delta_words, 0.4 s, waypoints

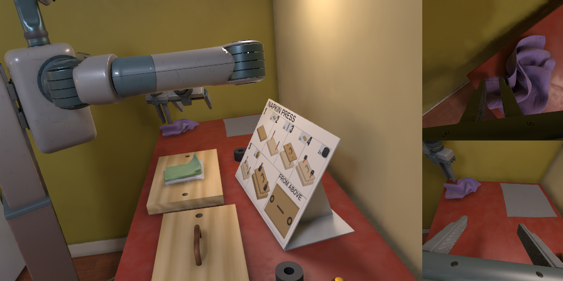R -111 349 1288, 11 62 78, 99 0 -14, 109. L -313 516 1691, 10 98 20, 90 0 -43, 28. Base. Camera 565, -5 36 93, 99 14 0

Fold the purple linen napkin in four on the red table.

R right 0 L down 27 away 4 tipaway 0 B500500500
